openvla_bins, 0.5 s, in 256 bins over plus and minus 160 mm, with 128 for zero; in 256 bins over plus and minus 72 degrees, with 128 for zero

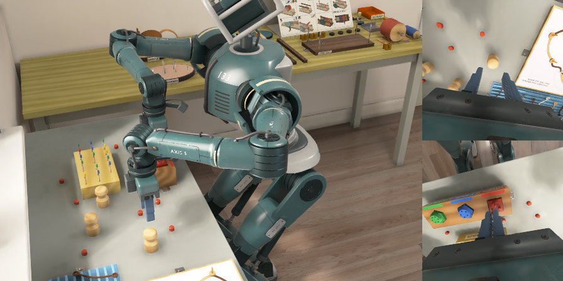R -162 20 1587, 2 85 53, 33 50 -80, 4. L -160 175 1312, 2 84 53, 34 50 -80, 44. Base. Camera 970, -2 -85 -53

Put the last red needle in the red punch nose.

128 137 133 128 128 128 44 128 128 128 128 128 128 101 128 128 128
